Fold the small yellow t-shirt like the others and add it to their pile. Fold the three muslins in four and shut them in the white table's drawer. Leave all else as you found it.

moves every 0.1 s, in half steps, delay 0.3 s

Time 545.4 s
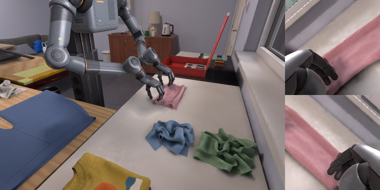C528 R525603436513599496593486465033t517522624i526572624m506572624r485572621e413543415 L546604485512599494412513545033t517478624i526428625m506428625r485428621e498540585

hold
R502502499t501502500r500498500 Lt500498500i500503500m500501500r500502500
Rt501509498i500496499m500498499 L502502499t501493499i500505499m500502499
R503502498t502518496i499491498m500495499r500497500 L503502498t501484497i499509498m500504499r500503500
R504502500t503528491i499485496m500492498 L506502499t503474492i499514496m500508498
R504500500i499487497m500492498r500497500 L503500498t502478492i499513496m500508498r500503500
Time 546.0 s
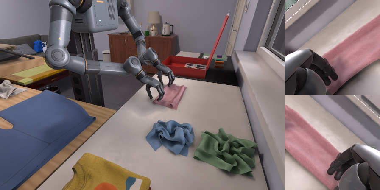C528 R525603436513599496593487465030t517524623i526571624m506572624r485570621e413543415 L546604485512599494412513545029t517476623i526431625m506429624r485430621e498540585

R503500498t498488504i500505502m500501501 L502500499t502482493i499511497m500508498
Rt498483507i501508503m500503502r500495500 L502500499t498516506i501493503m500500502r500504500
R503502498t499497502i500500501m500499500r501494500 L503502498t499510505i500497502m500498502r501507500
Rt502520492i499487496m500493498 L503504498t499514505i500495502m500498502r500502500
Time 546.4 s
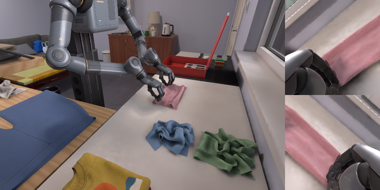C528 R526604436513599496593486465000t519545618i525560622m506564623r486567621e413543415 L547605484512599494412513545000t518453617i524443622m506438622r486433621e499540584

R503502498t504531486i499482494m500490497r500497500 L503504498i500498501m500500501r500501500
R504502500i499486494m500492497r500498500 L503504498m500499501r500503500
R504502500t503516492i499488496m500494499r500498500 Lt500496499i500503499m500501499r500505500
R503504498t503515492i499487495m500495499r500497500 L502504499t502487496i499508497m500504498
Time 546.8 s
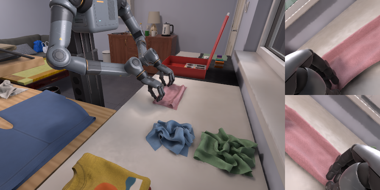C528 R526604436513599496593486465000t518548617i524557622m506560622r486561621e414543416 L548605484512599494412514545011t517465622i525438624m506437625r486437621e499540584

R503504498t504515492i499485494m500495499r500497500 L504504500t503475491i499514495m500508497
R503504498t504516492i499484494m500495499r500497500 L506502499t503478490i499512495m500507497
Rm500495498r500497500 L503500498t503479489i499513495m500507497r500501500
R502502499t504517491i499484493m500494498r500497500 L502500499t504481489i499514494m500505498r500502500
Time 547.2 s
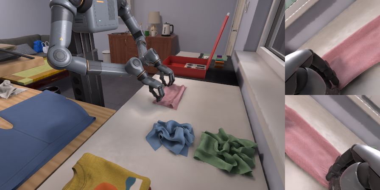C528 R527605435513599496593486465000t517552617i524557623m506557622r486558621e415543416 L548605484512599494412513545000t518455619i524444622m506440623r486441621e499541583

R503504498i499483493m500494498 L503500498t504482490i499515494
R500500500t500490506i500499501m500499502r500495500 L500500500t504482490m500505498r500502500
Rm500499502r500495500 Li499516493r500502500
Rt501492505i500497501m500497501r500494500 Lt505481490m500506498r500502500
